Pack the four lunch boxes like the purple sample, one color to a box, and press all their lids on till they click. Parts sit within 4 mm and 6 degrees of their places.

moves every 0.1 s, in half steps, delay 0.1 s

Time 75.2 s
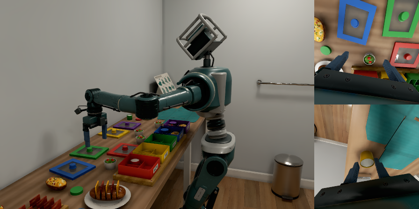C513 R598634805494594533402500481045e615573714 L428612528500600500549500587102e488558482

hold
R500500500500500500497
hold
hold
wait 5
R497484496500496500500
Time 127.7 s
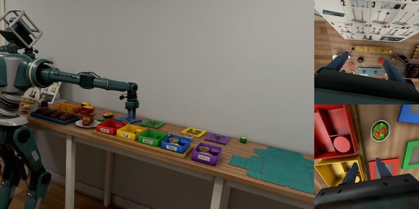C513 R468626664508600497533500594052e403561623 L228579818500600500582500443102e185549761

R471516552505534509500
R484512532504520505500
R492506515502510501500
hold
R500500500
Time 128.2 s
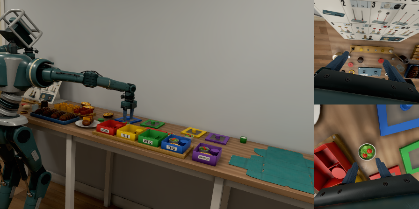C513 R459631679500600500562500578052e405560630 L228579818500600500582500443102e185549761

hold
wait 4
R502500499
hold
hold
R494506508500500500513
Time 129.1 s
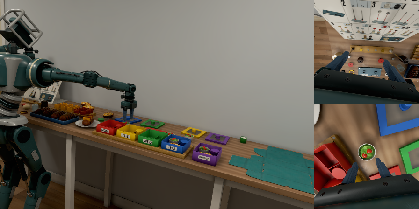C513 R460631679500600500562500578052e405560630 L228579818500600500582500443102e185549761

R489512518
R490518517
R493522512
R497528505
R498530501
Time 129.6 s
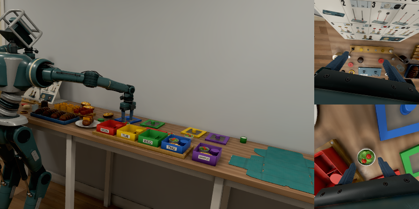C513 R458634682500600500562500578065e406560632 L228579818500600500582500443102e185549761

R499524498
R500514500
Re500494508
hold
hold
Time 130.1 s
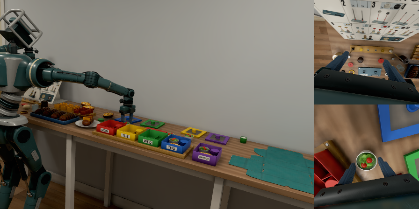C513 R458640682500600500562500578065e406561633 L228579818500600500582500443102e185549761

hold
R500500500500500500488
hold
hold
hold
R500492500500502500500
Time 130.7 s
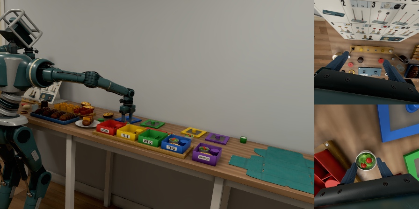C513 R458639682500600500562500578057e406561633 L228579818500600500582500443102e185549761

R499478498
R491454490500512500500
R476426476501526502500
R459416458501536502500
R441426442499542502500
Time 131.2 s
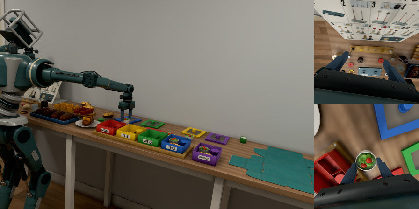C513 R455630680500600500570500572057e405560627 L228579818500600500582500443102e185549761

R435446436498540501500e459538416
R438470439498536501500e458546427
R451492454501526502500e466536449
R468504470499516502500e475516466
R483508484499508502500
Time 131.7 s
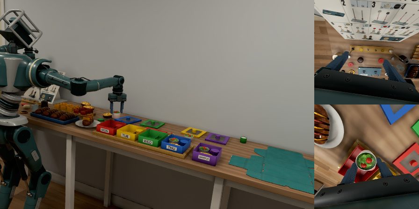C513 R441617666501600500589499547057e395569606 L228579818500600500582500443102e185549761

R494504493
R499502498500502500500
hold
hold
hold
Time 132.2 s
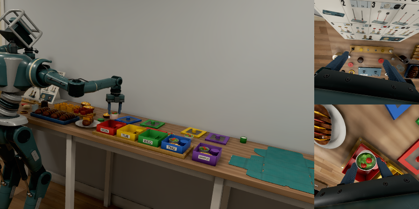C513 R438619663500600500591500541057e393570604 L228579818500600500582500443102e185549761

R491506490500502500500
R484512480500504500500
R486518479500504500500
R490524486
R494536495
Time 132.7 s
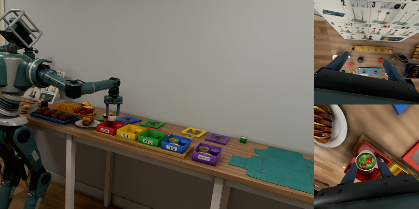C513 R435622660500600500592500539057e390571601 L228579818500600500582500443102e185549761

R499544498
R502548499500502500500e501506502
R500546500
R500538500
R500528500
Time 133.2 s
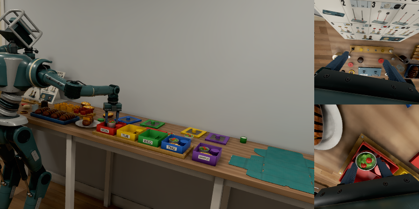C513 R435633659500600500592500538057e390572600 L228579818500600500582500443102e185549761

R500516500
R500508500
hold
hold
R500502500500500500510
R500502500500500500504
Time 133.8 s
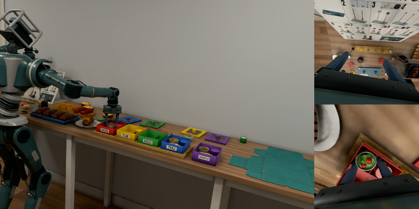C513 R435636659500600500592500538057e390572601 L228579818500600500582500443102e185549761

R500496500
R500484500
R500472500
R500464500
R496460516500496500500
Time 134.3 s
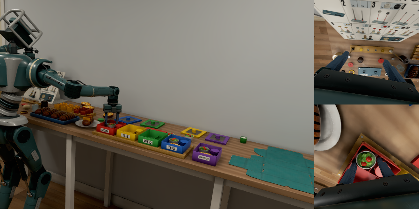C513 R435634659500600500592500538061e390571600 L228579818500600500582500443102e185549761

R488464543500488500500
R481474576500480500500
R473486602500474500500
R469496615500470500500
R468502620500470500500
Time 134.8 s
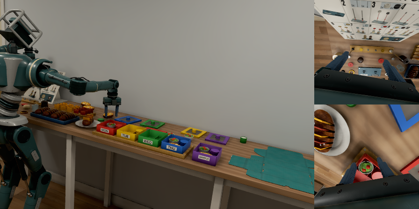C513 R431625674500600500586500550061e396567608 L228579818500600500582500443102e185549761

R468506618501470502500
R468510620501470502500e533462607
R468512620500470500500e526462609
R469514615502470499500e517468614
R473516606502474499500e507478602
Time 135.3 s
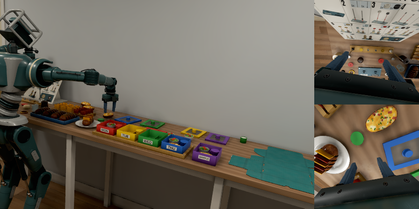C513 R423627707500600499569501573061e407556636 L228579818500600500582500443102e185549761

R478514588502478499500e501490587
R484512565502482499500e496494566
R489508541502490499500
R494504523500494500500
R498502507500498500500
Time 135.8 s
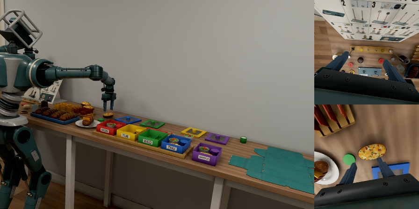C513 R418631728500600500554500584061e407553657 L228579818500600500582500443102e185549761

hold
R502500499
hold
hold
hold
R499502504500500500540
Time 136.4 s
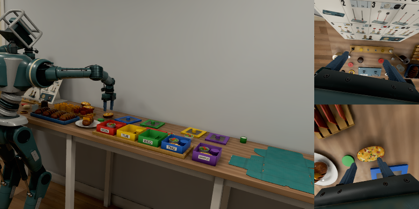C513 R417631729500600500553500585061e407553659 L228579818500600500582500443102e185549761

R499504511500500500540
R500504513500502500540
R501504512500502500535
R501506512500502500500
R501508512
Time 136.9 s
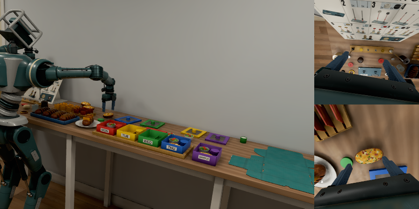C513 R417632732500600500554500584094e406553661 L228579818500600500582500443102e185549761

R501508510500502500500
R500508506
R501510504
R501514502
R501524502
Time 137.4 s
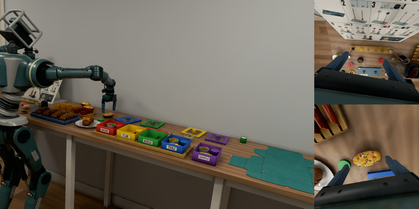C513 R418635734500600500555500584106e406554664 L228579818500600500582500443102e185549761

R500536500
R500532500
R500518500
R500506500
hold
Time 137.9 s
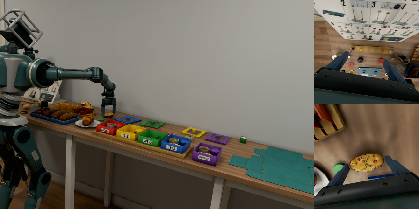C513 R418641734500600500555500584106e406557666 L228579818500600500582500443102e185549761

hold
R500500500500500500497
hold
R500500500500500500497
hold
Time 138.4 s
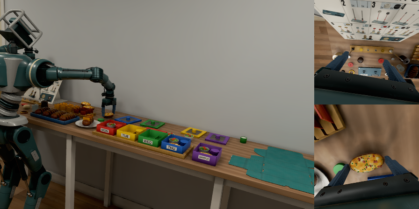C513 R418641734500600500555500584100e406557666 L228579818500600500582500443102e185549761

R500500500500500500497
hold
hold
R500500500500500500497
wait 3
R500500500500500500497
R500500500500500500496
R500500500500500500508
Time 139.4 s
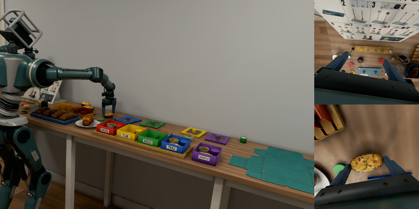C513 R418641734500600500555500584096e406557666 L228579818500600500582500443102e185549761

hold
R500500500500500500508
hold
R500500500500500500508
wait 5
R504486493500498500500
R509468481500492500500
R524454447502474499500
R539450414502456499500
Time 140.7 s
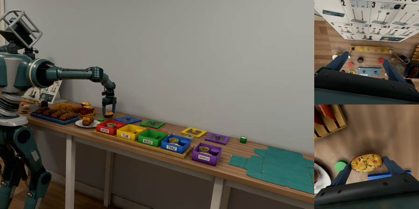C513 R418640733500600500553500585094e406556663 L228579818500600500582500443102e185549761

R550452392500446500500
R554458384500442500500
R555464382500442500500
R555466382499442498500
R556468379499442498500
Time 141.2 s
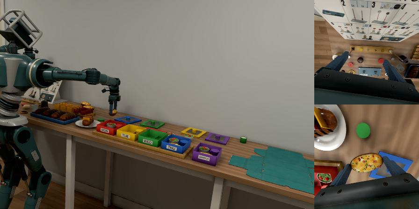C513 R431626704500600501507499600094e406557634 L228579818500600500582500443102e185549761

R555472380498442499500
R556476379498440499500
R558478379499440498500
R558482377500442500500e471530450
R556488377499442498500
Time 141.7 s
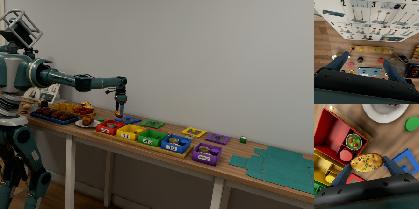C513 R446619671500600501454499589094e399565613 L228579818500600500582500443102e185549761

R556494379499440498500
R555500382498442499500
R550506394498448499500
R541512413498458499500e497502497
R531512441499470498500e501504502
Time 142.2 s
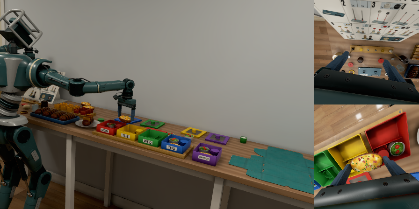C513 R459618641499600501418499558094e394569605 L228579818500600500582500443102e185549761

R520508467499482498500
R509504487499490498500
hold
R500500500
hold
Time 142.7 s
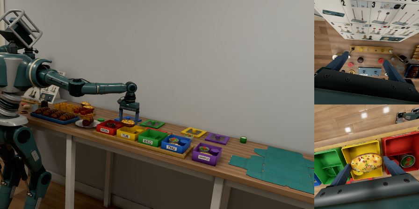C513 R464621630500600500408500539094e394569605 L228579818500600500582500443102e185549761

R500498500
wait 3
R505504488500502500500
R510510478500504500500
R510516478500504500500
R508520485
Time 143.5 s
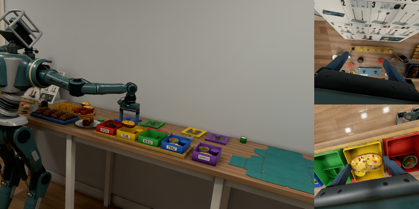C513 R465622627500600501409500541094e394569605 L228579818500600500582500443102e185549761

R504530493
R499542498
R500548500
R500546500e504506505
R500536500e504508505
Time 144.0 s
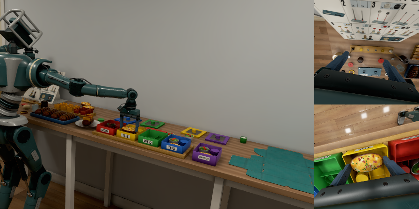C513 R466631625500600500409500542094e394569606 L228579818500600500582500443102e185549761

R500526500e501506504
R500516500
R501508502500502500500
hold
hold
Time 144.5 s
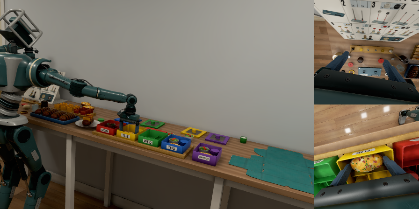C513 R466638625500600500409500542094e395570607 L228579818500600500582500443102e185549761

hold
R499500498500500500510
R499500498500500500508
hold
hold
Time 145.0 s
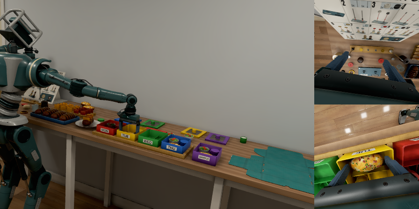C513 R466638625500600500409500542102e395570607 L228579818500600500582500443102e185549761

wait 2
R500488500
R500474500
R500462500
R495456506500496500500
R477462536498482501500
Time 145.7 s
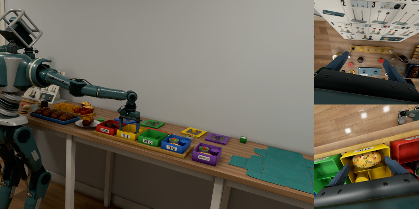C513 R467633625500600500409500542102e394570606 L228579818500600500582500443102e185549761

R456472569496466501500
R438482593496452501500e493508490
R429490608496444501500e497506497
R427494613496442501500e507498508
R425496616496440501500e513488517
